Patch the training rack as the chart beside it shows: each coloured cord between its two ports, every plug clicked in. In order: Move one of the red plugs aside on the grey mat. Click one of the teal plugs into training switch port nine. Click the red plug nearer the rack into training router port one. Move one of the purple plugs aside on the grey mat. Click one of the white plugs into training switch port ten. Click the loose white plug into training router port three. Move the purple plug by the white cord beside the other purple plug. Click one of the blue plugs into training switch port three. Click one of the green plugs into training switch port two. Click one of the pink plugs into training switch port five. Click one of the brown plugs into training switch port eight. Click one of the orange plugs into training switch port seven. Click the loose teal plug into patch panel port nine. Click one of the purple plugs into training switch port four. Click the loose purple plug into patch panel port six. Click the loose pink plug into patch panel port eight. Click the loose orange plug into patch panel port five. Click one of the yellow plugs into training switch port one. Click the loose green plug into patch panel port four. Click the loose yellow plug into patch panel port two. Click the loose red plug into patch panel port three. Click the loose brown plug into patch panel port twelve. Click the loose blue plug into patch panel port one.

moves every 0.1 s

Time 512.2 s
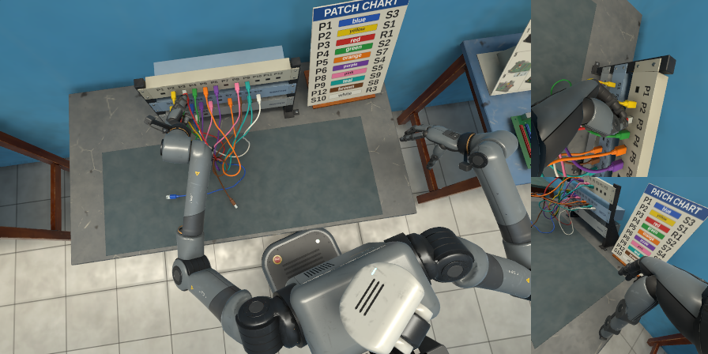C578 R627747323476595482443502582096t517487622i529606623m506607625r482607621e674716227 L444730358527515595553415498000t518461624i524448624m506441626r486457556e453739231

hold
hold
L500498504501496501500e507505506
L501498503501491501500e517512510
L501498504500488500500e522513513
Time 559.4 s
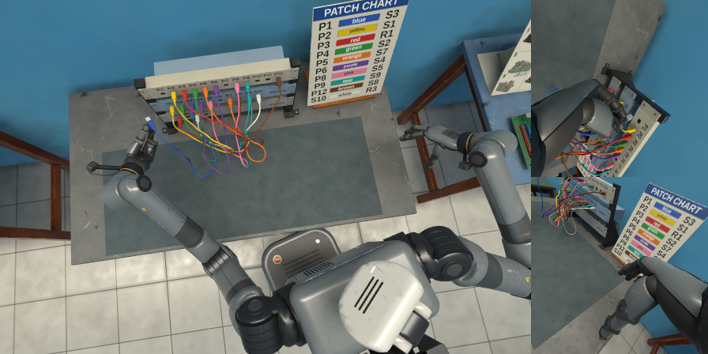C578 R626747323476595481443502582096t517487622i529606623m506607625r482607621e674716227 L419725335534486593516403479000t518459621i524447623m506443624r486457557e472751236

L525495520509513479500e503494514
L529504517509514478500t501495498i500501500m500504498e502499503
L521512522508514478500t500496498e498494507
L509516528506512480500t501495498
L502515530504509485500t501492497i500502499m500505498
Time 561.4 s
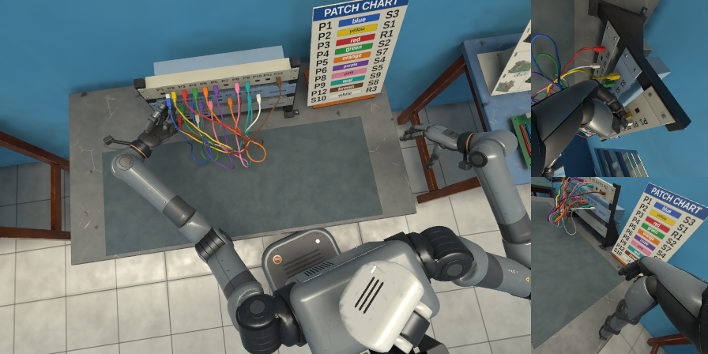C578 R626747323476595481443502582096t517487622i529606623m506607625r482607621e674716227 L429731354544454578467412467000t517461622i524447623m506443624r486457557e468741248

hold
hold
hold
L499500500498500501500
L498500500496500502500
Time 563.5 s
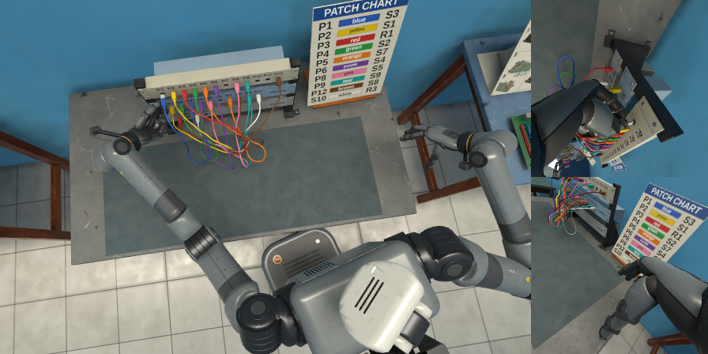C578 R626747323476595481443502582096t517487622i529606623m506607625r482607621e674716227 L424732354548485586485402492000t517461622i524447623m506443624r486457557e461733249

L499500502500504499500
L499499502500504499500
L500499501500503499500
hold
L500499500500501500500
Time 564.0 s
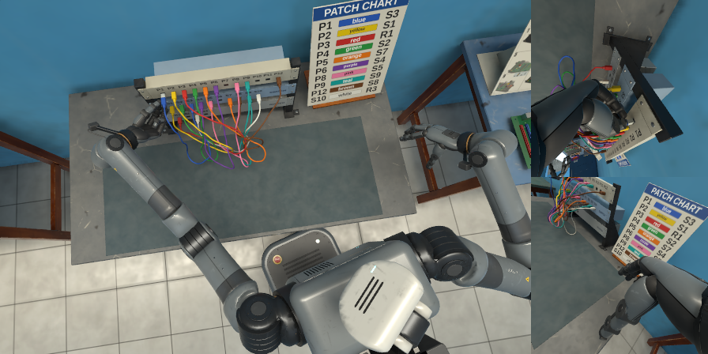C578 R626747323476595481443502582096t517487622i529606623m506607625r482607621e674716227 L424732355553484583483402492000t517461622i524447623m506443624r486457557e459729251

hold
hold
hold
L500501500502500500500
L499501501
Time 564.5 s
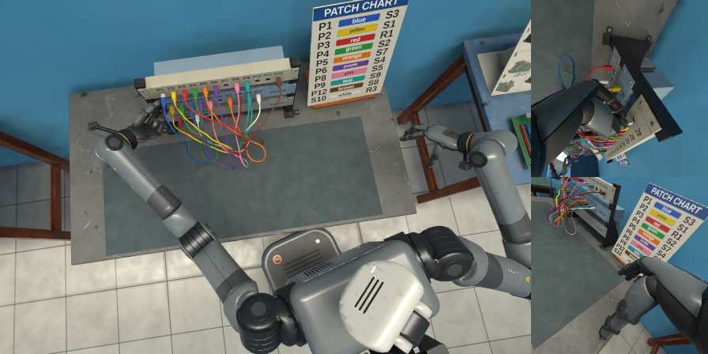C578 R626747323476595481443502582096t517487622i529606623m506607625r482607621e674716227 L424732355554483583483402492000t517461622i524447623m506443624r486457557e459729251

L499501501502500499500
hold
L500500501500500500500
L500499502
L500499503
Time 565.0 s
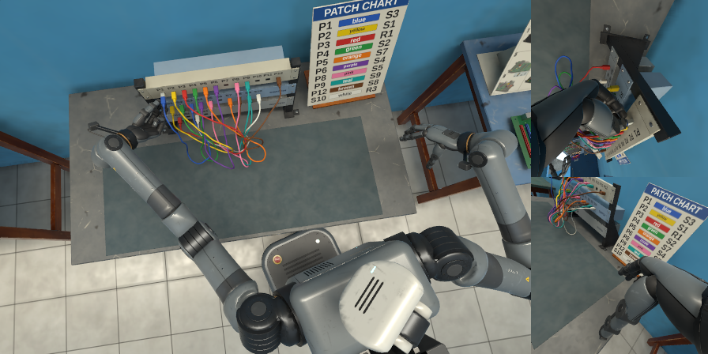C578 R626747323476595481443502582096t517487622i529606623m506607625r482607621e674716227 L423732356554482582482402490000t517461622i524447623m506444624r486457557e459729252

L500500503
L500500503
L500500504
L500499505t501495498i500501500
L500499504t501496499
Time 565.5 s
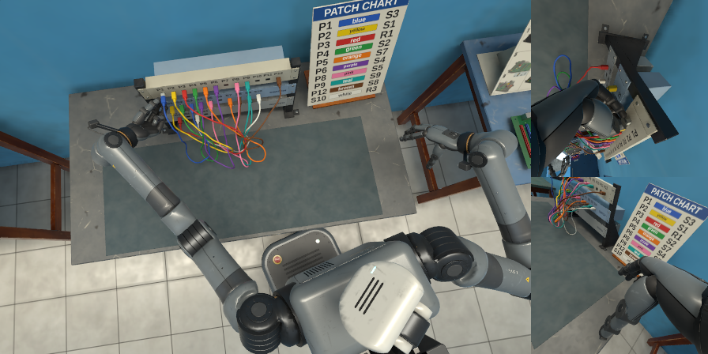C578 R626747323476595481443502582096t517487622i529606623m506607625r482607621e674716227 L423732357554482582482402490000t517461622i524447623m506444624r486457557e459727253

hold
L500500501
hold
Lt500495499
hold
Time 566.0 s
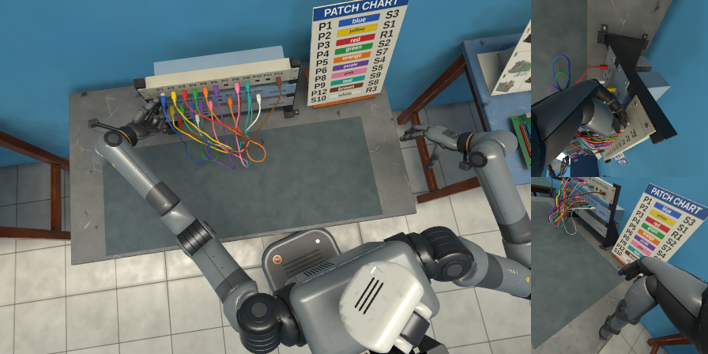C578 R626747323476595481443502582096t517487622i529606623m506607625r482607621e674716227 L423732358554482582482402490000t517461623i524447623m506444624r486457557e459726253

Li500501500
Lt501492497i500502499m500504498
Lt501491497i500503499m500505498
Lt501496498i500501500m500503499
L500501502t501495498
hold
L500500502i500501500m500504499
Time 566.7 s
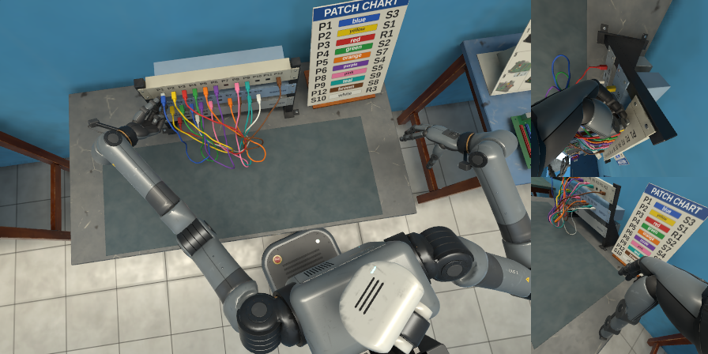C578 R626747323476595481443502582096t517487622i529606623m506607625r482607621e674716227 L423733358554482582482402490000t517461622i524448624m506444624r486457557e459726253

Lt501492497i500502499
L501500503t502490497i500503499m500505498
Lt502488496i500504498m500506497
Lt502487495
Lt503485494i500504498m500507497
hold
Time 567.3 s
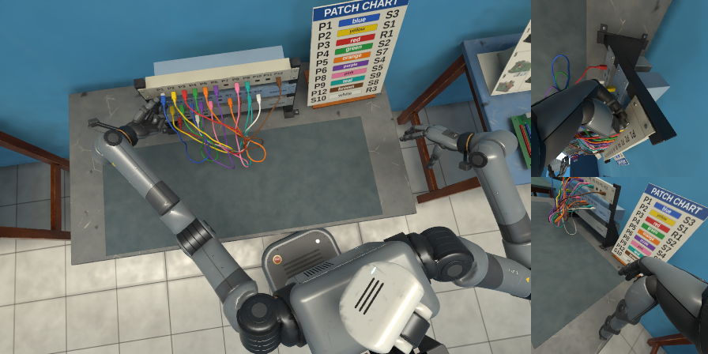C578 R626747323476595481443502582096t517487622i529606623m506607625r482607621e674716227 L423732359554482582482402490000t517461623i524450623m506445624r486457557e459726253

hold
hold
L500501502
L500502501
L501502501t502486495
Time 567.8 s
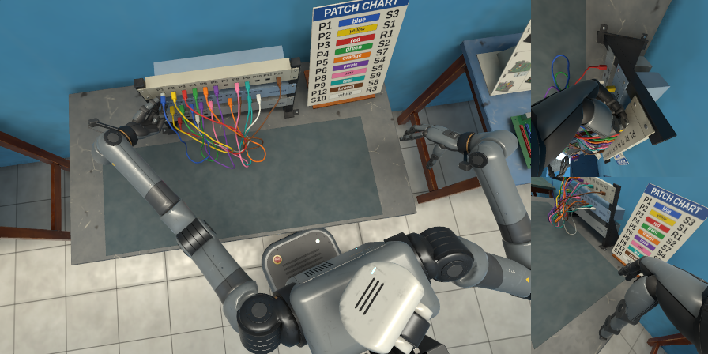C578 R626747323476595481443502582096t517487622i529606623m506607625r482607621e674716227 L423733359554482582482402490000t517461623i524450623m506445624r486457557e458725253

L501503501
hold
hold
hold
L501502501
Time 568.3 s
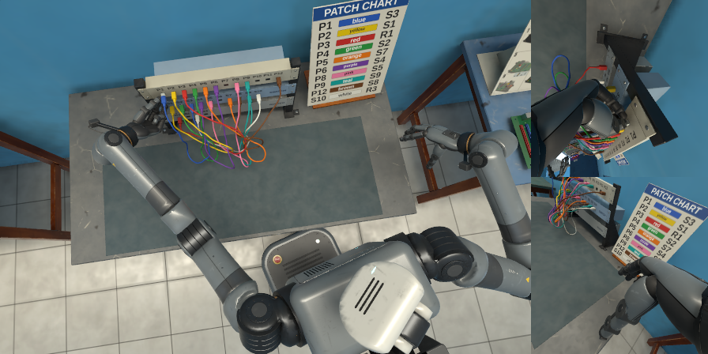C578 R627747323476595481443502582096t517487622i529606623m506607625r482607621e674716227 L423733359554481582482402490000t516461623i524450623m506445624r486457557e459726253

L501503501
L500503502
L500503502
L501503501
L501504501
